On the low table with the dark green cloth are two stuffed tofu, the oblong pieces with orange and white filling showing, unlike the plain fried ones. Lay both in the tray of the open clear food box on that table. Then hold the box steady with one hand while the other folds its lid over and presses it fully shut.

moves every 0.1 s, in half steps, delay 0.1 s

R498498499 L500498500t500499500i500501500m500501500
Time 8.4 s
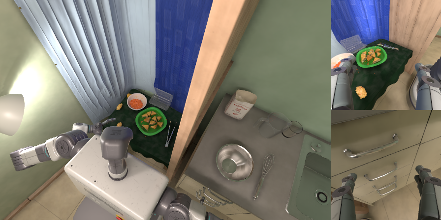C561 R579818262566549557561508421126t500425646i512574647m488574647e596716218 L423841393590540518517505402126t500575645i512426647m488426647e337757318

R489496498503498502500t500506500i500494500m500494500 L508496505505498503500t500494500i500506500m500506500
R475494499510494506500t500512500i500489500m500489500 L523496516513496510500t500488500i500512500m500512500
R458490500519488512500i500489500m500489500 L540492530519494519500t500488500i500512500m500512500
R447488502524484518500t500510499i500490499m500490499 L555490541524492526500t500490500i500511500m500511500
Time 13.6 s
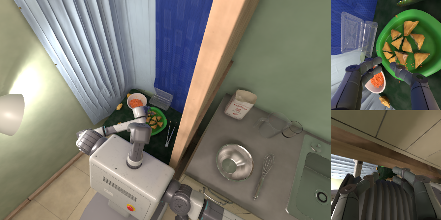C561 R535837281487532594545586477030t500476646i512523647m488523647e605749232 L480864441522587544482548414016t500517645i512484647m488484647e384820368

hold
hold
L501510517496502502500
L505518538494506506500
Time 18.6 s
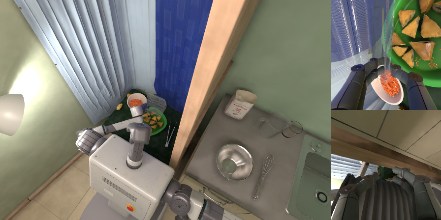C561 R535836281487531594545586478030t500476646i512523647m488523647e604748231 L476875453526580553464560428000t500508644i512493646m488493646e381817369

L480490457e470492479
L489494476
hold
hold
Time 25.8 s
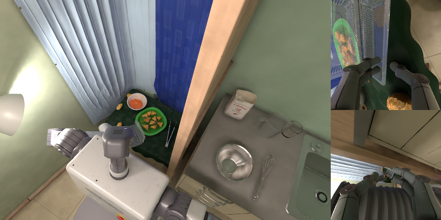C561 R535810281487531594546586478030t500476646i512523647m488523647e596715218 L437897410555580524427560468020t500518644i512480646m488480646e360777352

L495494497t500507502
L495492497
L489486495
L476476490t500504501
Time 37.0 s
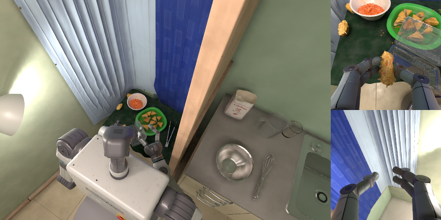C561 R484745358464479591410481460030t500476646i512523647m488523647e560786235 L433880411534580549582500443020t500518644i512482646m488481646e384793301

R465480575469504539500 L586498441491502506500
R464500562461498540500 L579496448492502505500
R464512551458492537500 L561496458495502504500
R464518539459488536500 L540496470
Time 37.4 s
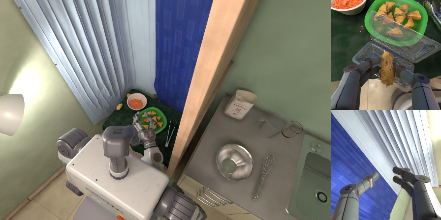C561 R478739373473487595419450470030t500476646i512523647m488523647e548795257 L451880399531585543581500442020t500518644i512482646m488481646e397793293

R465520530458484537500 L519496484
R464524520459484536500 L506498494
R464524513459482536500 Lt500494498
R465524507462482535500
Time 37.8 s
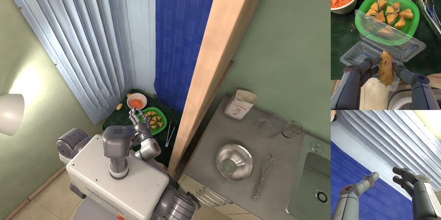C561 R471744380464506593438424481030t500476646i512523647m488523647e543796268 L456880395531585542581500441020t500518644i512482646m488481646e402793290

R475518503470486529500
R482512498478490520500
R490506496
R497500498496498502500
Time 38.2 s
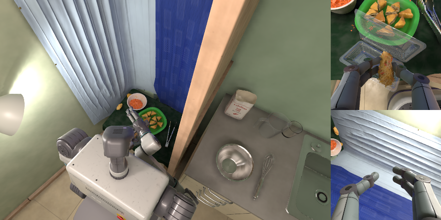C561 R465749381452517586456410494030t500476646i512523647m488523647e540796272 L456880395531585542581500441020t500518644i512482646m488481646e402793290

hold
R501498498
hold
hold
L498520499500502500500e485506521
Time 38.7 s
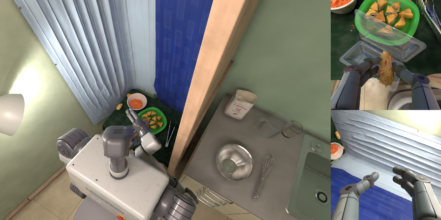C561 R465750381451518585457410495030t500476646i512523647m488523647e540796273 L456880395531585542581500441020t500518644i512482646m488481646e402793290

L497540501e484510530
L493546500
L494538499
L493530496
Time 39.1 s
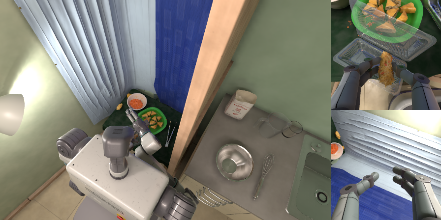C561 R465750381451519585457410495030t500476646i512523647m488523647e540796272 L455887395531585542580500440020t500518644i512482646m488481646e400794294

L494526494
L493524493
L492520495
L495512497
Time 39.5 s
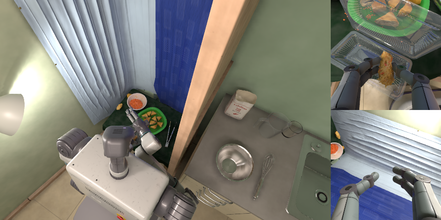C561 R465750381451518585457410495030t500476646i512523647m488523647e540796273 L454893394531585542580500440020t500518644i512482646m488481646e401795296

hold
hold
hold
hold
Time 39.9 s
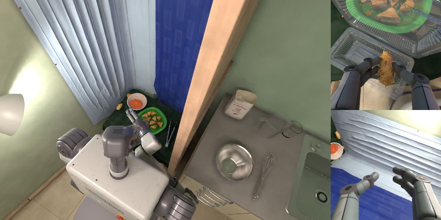C561 R465750381451518585457410495030t500476646i512523647m488523647e540796273 L453895394531585542580500440020t500518644i512482646m488481646e401795296

hold
hold
hold
hold
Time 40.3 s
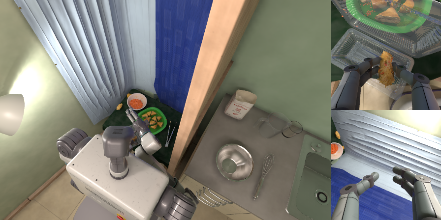C561 R465750381451518585457410495030t500476646i512523647m488523647e541796273 L453895394531585542580500440020t500518644i512482646m488481646e401795296

hold
hold
hold
hold
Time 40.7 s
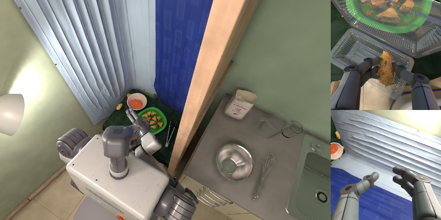C561 R465750381451518585457410495030t500476646i512523647m488523647e541796273 L453895394531585542580500440020t500518644i512482646m488481646e401795296

hold
hold
hold
hold
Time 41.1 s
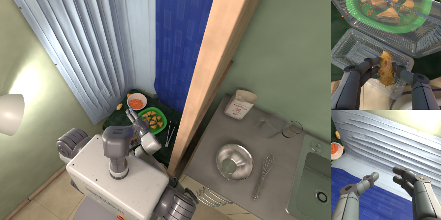C561 R465750381451518585457410495030t500476646i512523647m488523647e541796273 L453895394531585542580500440020t500518644i512482646m488481646e401795296

R490502496495496508500
R481508493488492519500 L500496500t500497499i500503499m500503499
R474516489481486531500 L500494500t500504500i500496500m500497500
R473524483476480539500 L498490499t500511501i500490501m500491501
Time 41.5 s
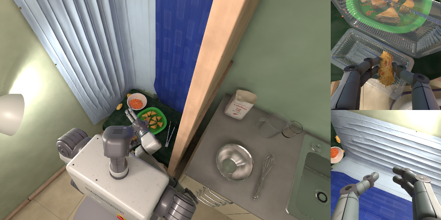C561 R463751381448519583463407498030t500476646i512523647m488523647e540796272 L453895394531585542580500440020t500518644i512482646m488481646e401795296

R474528477474476545500 L498474496t500511501i500489501m500490501
R476526474476476546500 L496454495t500509500i500491500m500492500
R476520466479474546500 L493438500t500504500i500495500m500496500
R475514461483474546500 L486434510i500498500
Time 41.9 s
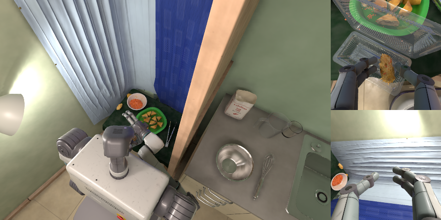C561 R457756376431514571492401511030t500476646i512523647m488523647e543796266 L453890394531585542580500440041t500530645i512472647m488472647e399794294

R475508454487474548500 L472452537501500498500e462500519
R473506448487476551500 L456472567504498498500e457508546
R480502450486482553500 L446490587505498496500
R488500455485488554500 L444496594505496496500
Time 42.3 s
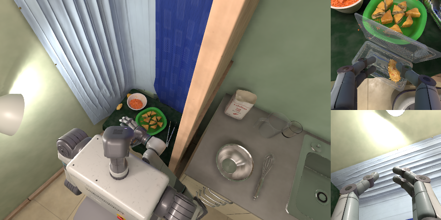C561 R452758367418494557522405523030t500476646i512523647m488523647e552794261 L448881401531585543581500441044t500531645i512470647m488470647e392794296

R505492465485496554500 L441498595505496496500
R522486480483504553500 L442498593507496497500
R535480493484508552500 L442496593507498497500
R545474504486510553500 L444496594505498496500
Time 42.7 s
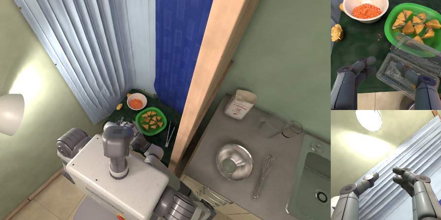C561 R452757361423470556555424534030t500476646i512523647m488523647e561790257 L436881421533582547582500443044t500531645i512470647m488470647e386795311

R551472513485510554500 L443496596505496496500e469494584
R553474517482508552500 L445498593505496496500
R554480519477504552500 L443498592507496497500
R553488524474502552500 L445496593507498497500
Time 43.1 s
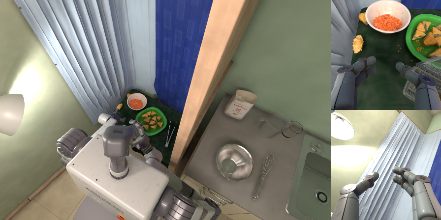C561 R463752363442452566581454537030t500476646i512523647m488523647e566787259 L424881441534579550583499445044t500531645i512470647m488470647e380794327

R550500526474500550500 L449496582504498498500
R542508526473498544500 L458494568504498498500
R534510521478498536500 L470496548503498499500
R525508513484500525500 L483496527
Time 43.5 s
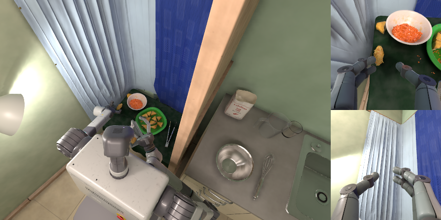C561 R473752369460448575590492542030t500476646i512523647m488523647e564788256 L414881458535577554584499446044t500531645i512470647m488470647e377791343

R513506506492500514500 L494496510
hold
hold
hold
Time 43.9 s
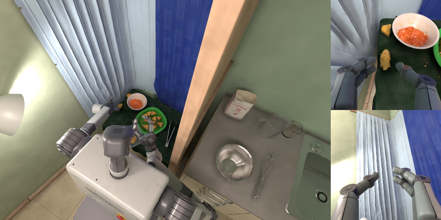C561 R477753372466449579590506543030t500476646i512523647m488523647e562789255 L411881462534577554584500446044t500531645i512470647m488470647e377790347

hold
R500496496
L502496497
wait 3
L506512506
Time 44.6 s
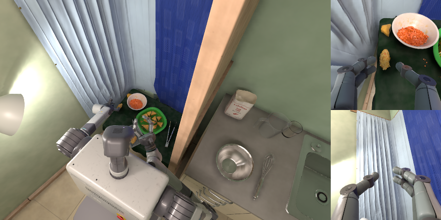C561 R477753371466449579590506543030t500476646i512523647m488523647e562789255 L412881462534577554584500446044t500531645i512470647m488470647e377790346

L509530515
L513540520
L513538520
R502496497 L513536517
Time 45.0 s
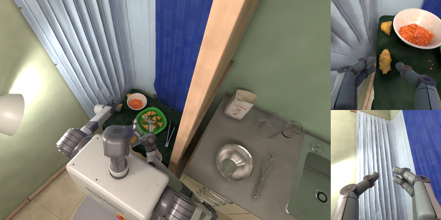C561 R477753372466450579590506543030t500476646i512523647m488523647e562789255 L414887465535577554584500446044t500531645i512470647m488470647e382790352

L511532516
L509528515
L509522512
L506512506
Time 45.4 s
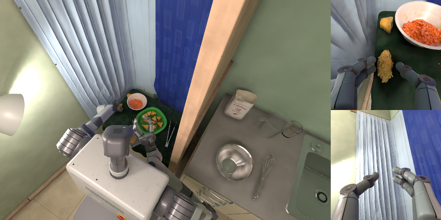C561 R477753371466450579590506543030t500476646i512523647m488523647e562789254 L416895469535576554584500446044t500531645i512470647m488470647e390788362

L503502502
L501498498500502500500
L501494498
hold
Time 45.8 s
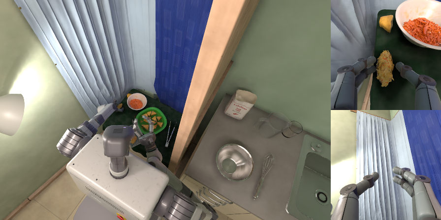C561 R477753371466449579590506543030t500476646i512523647m488523647e562789254 L416896470535576554584500446044t500531645i512470647m488470647e394787366

hold
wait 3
L499494497
hold
hold
